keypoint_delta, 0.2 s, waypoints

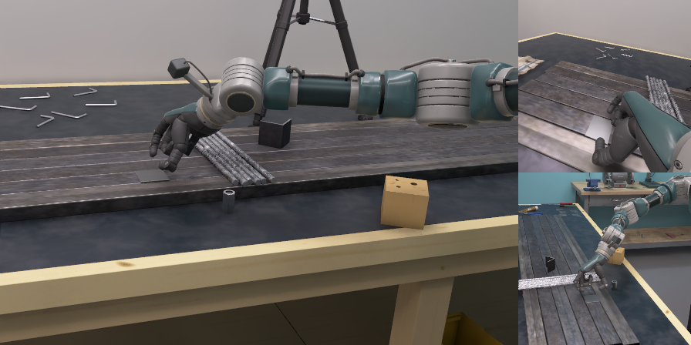R -146 453 1167, -46 87 -19, -37 0 93, 33, tips 16 14 108, 15 80 110, 6 44 74, -10 40 66, -21 39 60. Camera 1353, 3 36 93, 100 -7 0

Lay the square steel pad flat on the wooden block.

R492516496497500505501500497t500500501i500500500m500500500r500501499l500500500
